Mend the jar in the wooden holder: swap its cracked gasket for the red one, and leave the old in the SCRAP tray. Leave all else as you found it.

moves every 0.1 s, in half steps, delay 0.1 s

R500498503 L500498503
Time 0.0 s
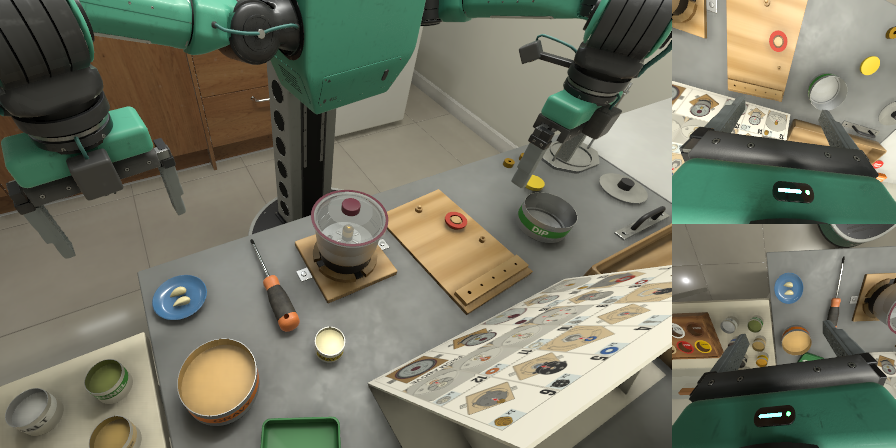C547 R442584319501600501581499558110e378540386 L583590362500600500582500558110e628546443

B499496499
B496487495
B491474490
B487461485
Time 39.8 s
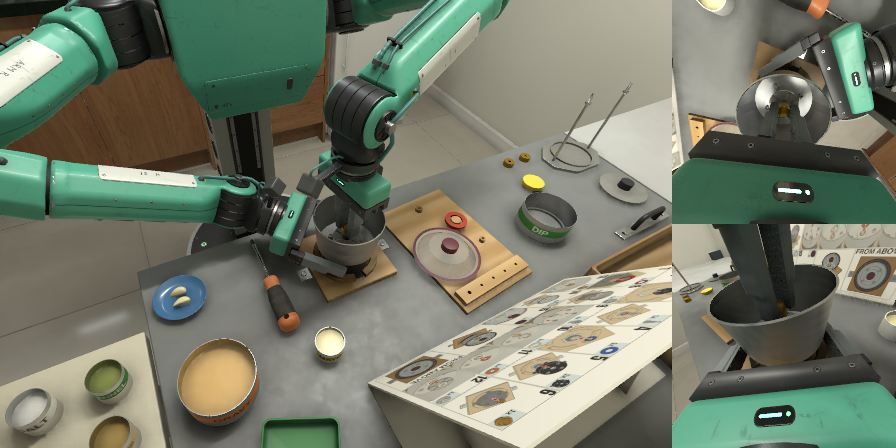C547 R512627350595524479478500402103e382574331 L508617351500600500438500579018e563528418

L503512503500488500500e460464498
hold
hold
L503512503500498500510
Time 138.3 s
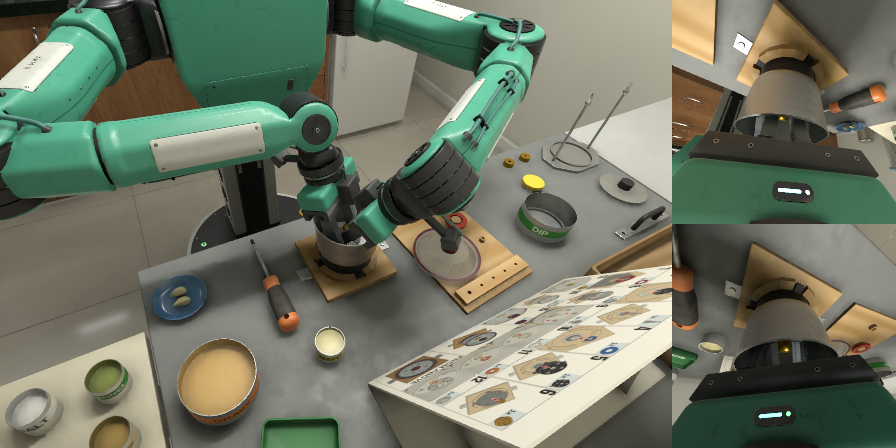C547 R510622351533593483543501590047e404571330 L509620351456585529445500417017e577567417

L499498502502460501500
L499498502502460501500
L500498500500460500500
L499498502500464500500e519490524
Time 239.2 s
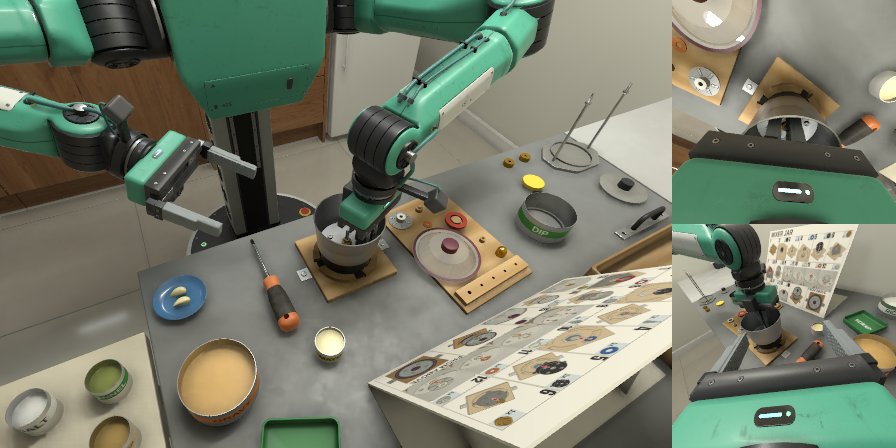C547 R469592342594526478477500403110e328554360 L516626349500600500441500419008e577554418

L500500503500388500500
L500500503500384500500e493486496
L500500503500384500500
L500500503500386500500e493482499
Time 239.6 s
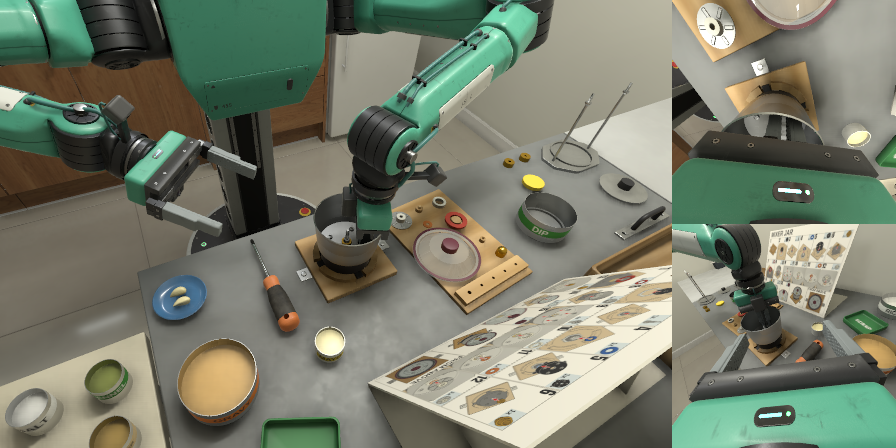C547 R469592342594526478477500403110e328554360 L516626349500600500499500400008e576552418

L500500503500386500500
L500500503499384502500e493484499
L500502503499384502500
L500502503499384502500e493482499
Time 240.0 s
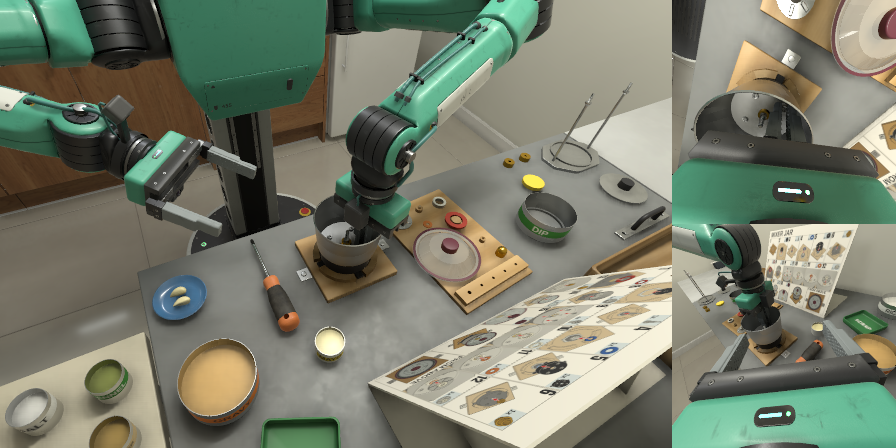C547 R469592342594526478477500403110e328555360 L516626349501600500580499440008e575547418

L500500503499384502500
L500500503499386502500e490480499
L499500504499384504500
L499500504499384504500e490480499
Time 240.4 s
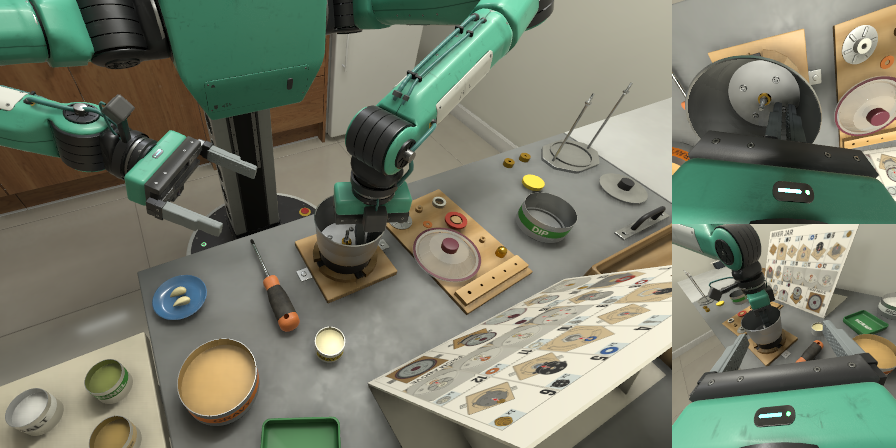C547 R469592342594526478477500403110e328555360 L516626349502600500598498519008e572543418

L499502504497384503500
L497502503499384502500e486478498
L500500503499384502500
L499500502499394502500e484478497
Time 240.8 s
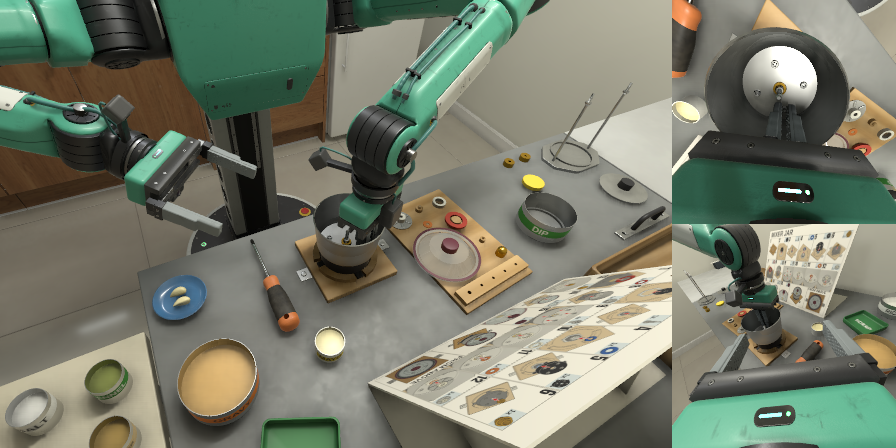C547 R469592342594526478477500403110e328555360 L516626349501600500550500586008e570537418

L499500502499432502500
hold
L500500503500496500500
hold
